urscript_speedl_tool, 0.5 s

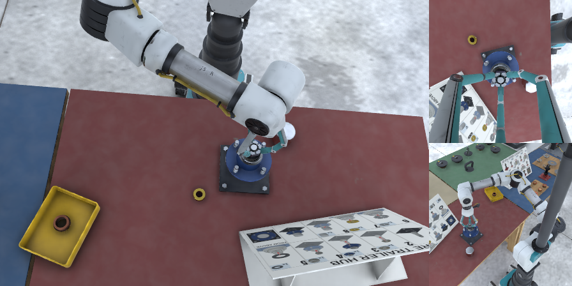R 185 959 422, 0 100 0, 72 0 70, 29, tips 0 -21 198, 19 11 198, -17 11 198. Base. Camera 1116, 8 91 41, 100 -9 0

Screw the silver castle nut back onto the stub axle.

speedl(in_tool([-0.002, 0.000, 0.002, -0.01, -0.01, 1.27]), a=5)
rq_move(212)
set_thumb([0.000, -0.061, 0.021])
set_index([0.082, 0.048, 0.042])
set_middle([-0.080, 0.047, 0.040])
set_base([0.000, 0.000, 0.000])
